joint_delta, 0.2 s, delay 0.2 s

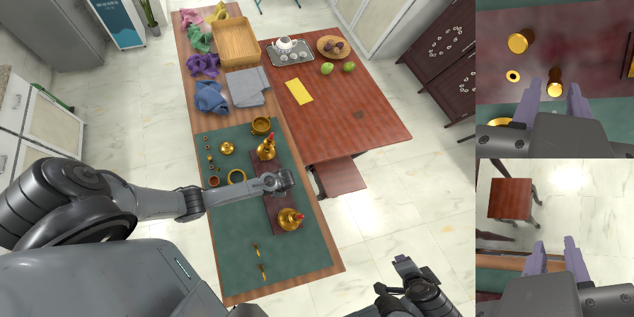R joints 1 -1 21 113 -7 -79 2, 509 -403 317, 54 -17 -82, -29 -96 0, 26. L joints 12 -5 -26 67 -3 -81 -15, 451 42 91, 0 0 -100, -71 -71 0, 36. Torso joints 669. Base. Camera 199 40 977, 25 26 -93, 72 -70 0

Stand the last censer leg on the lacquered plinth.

L389552526661510461517500 B500500500
